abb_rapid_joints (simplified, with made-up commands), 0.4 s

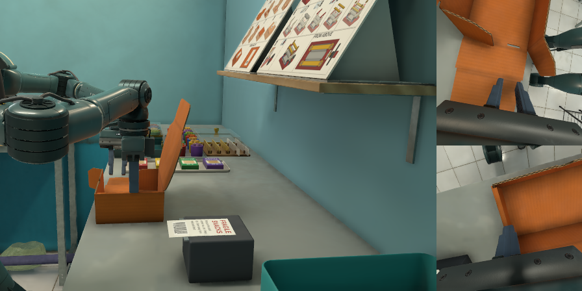R joints 80 33 -78 100 -97 98 -113, 455 -118 84, 0 0 -100, 3 100 0, 0. L joints 81 63 -92 112 -78 65 -46, 405 194 40, -4 -43 -90, -100 2 4, 25. Torso joints 321. Base. Camera 460 -1040 361, 19 96 -19, 98 -19 4
T_ROB_R: MoveAbsJ [79.7,33.0,-77.8,100.3,-97.3,98.0,-112.7], v10, fine, tool0;
T_ROB_R: g_MoveTo 0.0;
T_ROB_L: MoveAbsJ [81.3,62.8,-92.4,111.8,-77.8,65.2,-46.5], v10, fine, tool0;
T_ROB_L: g_MoveTo 25.0;
Set_torso [321.3];
Set_base [0.0,0.0,0.0];

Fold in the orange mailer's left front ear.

T_ROB_R: MoveAbsJ [78.8,33.0,-78.4,99.8,-98.0,97.2,-113.0], v20, fine, tool0;
T_ROB_L: MoveAbsJ [78.1,72.7,-93.1,128.1,-78.3,65.4,-39.4], v300, fine, tool0;
T_ROB_L: g_MoveTo 18.5;
Set_base [-0.1,0.1,0.0];
